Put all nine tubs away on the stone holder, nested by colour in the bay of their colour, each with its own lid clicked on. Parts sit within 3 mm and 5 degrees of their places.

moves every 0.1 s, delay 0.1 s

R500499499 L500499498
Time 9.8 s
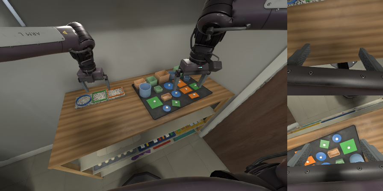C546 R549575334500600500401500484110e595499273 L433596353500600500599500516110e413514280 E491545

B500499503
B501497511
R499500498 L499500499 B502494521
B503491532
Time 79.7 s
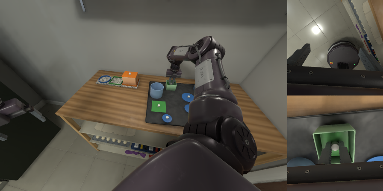C544 R558628416500600500599500490016e557535339 L376596297500600500574500567110e399514224 E458544

hold
hold
R500498498
hold
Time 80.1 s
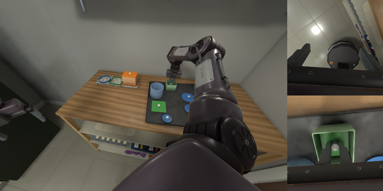C544 R558629416500600500599500490026e557535339 L376596297500600500574500567110e399514225 E458544

hold
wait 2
R500487498
R503474496500500500510
R514469486
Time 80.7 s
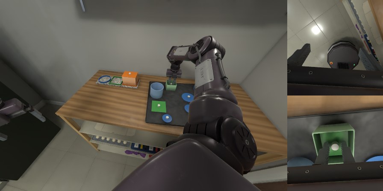C545 R558627416500600500599500490026e557534339 L376596297500600500574500567110e399514224 E458544

R528472474
R537481468
R540490465e543497476
R540496465500500500500e542502476
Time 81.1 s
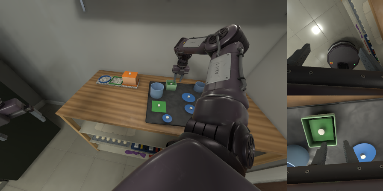C544 R569616408500600500599500490036e569526332 L376596297500600500574500567110e400514225 E458544

R538498466e532495475
R539499465e521485474
R543500461e519483471
R547501458e519486470
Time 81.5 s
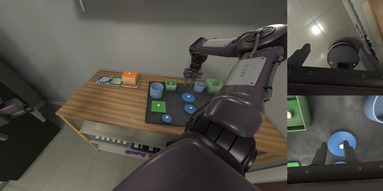C544 R588616391500600501600500490036e587521315 L376596297500600500574500567110e399515225 E458544

R550503457
R550505457
R549505458
R548506459
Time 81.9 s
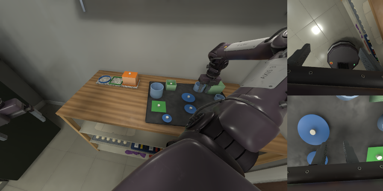C544 R609618374500600501599500490036e594517302 L376596297500600500574500567110e399515225 E458544

R548507459
R547507460
R542508464
R535509469
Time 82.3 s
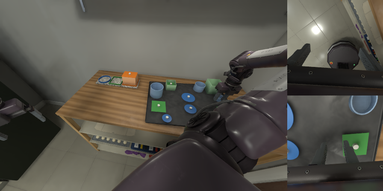C544 R630621357500600500599500490036e597516294 L376596297500600500574500567110e399515225 E458544

R525509478
R515507486
R506504493
hold
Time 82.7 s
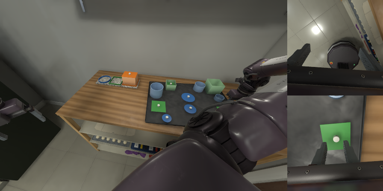C544 R639625349500600500599500490036e598517292 L376596297500600500574500567110e399515226 E458544

hold
hold
hold
hold
hold
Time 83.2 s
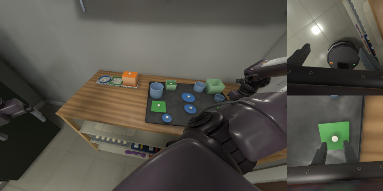C544 R640625349500600500599500490036e599517292 L376596297500600500574500567110e399515226 E458544

R499499500
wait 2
R500500499
R500506499
R500512499
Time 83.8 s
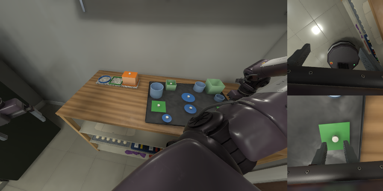C544 R639625349500600500599500490036e599517293 L376596297500600500574500567110e399515226 E458544

R500518499
R500520498
R500516498
R500510499500500500500
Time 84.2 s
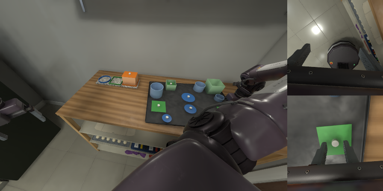C544 R639634349500600500599500490036e600522295 L376596297500600500574500567110e399515225 E458544

hold
hold
R500499498500500500464
hold
